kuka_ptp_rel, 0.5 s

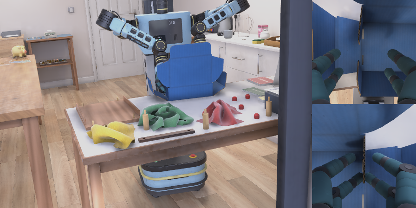R joints 111 27 -127 110 -118 55 5, 531 -94 51, 53 1 -85, 1 -100 0, 26, tips 19 -21 131, 19 21 131, -19 7 128, -19 -7 128. L joints 120 38 -122 121 -99 63 -6, 467 119 106, 36 -1 -93, 1 -100 1, 75, tips 18 46 131, 19 -45 131, -19 -45 131, -19 45 131. Torso joints 590. Base. Camera 2248 -413 491, -95 14 -28, 17 98 -7

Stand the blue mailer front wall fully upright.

R: PTP_REL {A1 -0.07, A2 -0.11, A3 0.00, A4 -0.02, A5 -0.08, A6 0.05, A7 0.12}
R: GRIP(26.1)
L: PTP_REL {A1 -1.86, A2 -0.58, A3 -2.86, A4 0.09, A5 -4.36, A6 -2.53, A7 2.48}
L: GRIP(75.4)
